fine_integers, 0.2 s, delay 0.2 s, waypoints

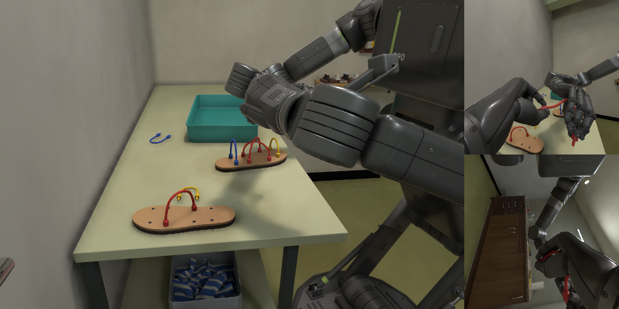R 385 107 240, 15 84 -53, -81 41 42, 3, tips 16 39 124, 22 56 125, 4 58 125, -12 51 122, -27 54 110. L 456 106 292, -38 -69 -62, -44 72 -53, 1, tips 17 -35 125, 17 -56 125, 7 -45 63, -10 -43 56, -22 -42 51. Base. Camera 687 567 454, -28 -86 -42, -95 30 1
38493,10699,24045,-9964,21232,10659,265,1559,3926,12440,2159,5611,12504,389,5771,12549,-1245,5132,12177,-2721,5390,10967,45612,10579,29215,3857,-23960,9280,77,1682,-3469,12466,1694,-5584,12546,660,-4509,6293,-1009,-4268,5553,-2198,-4176,5071,0,0,0

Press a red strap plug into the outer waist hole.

40748,8985,22998,-9238,20542,9894,0,1579,5184,12008,2082,4897,12315,394,5196,12359,-1246,5124,12177,-2713,5385,10967,47290,8496,28498,5311,-22774,9576,17,1797,-4391,12228,1705,-4782,12247,657,-4512,6285,-1063,-4219,5605,-2151,-4145,5093,-1,0,0
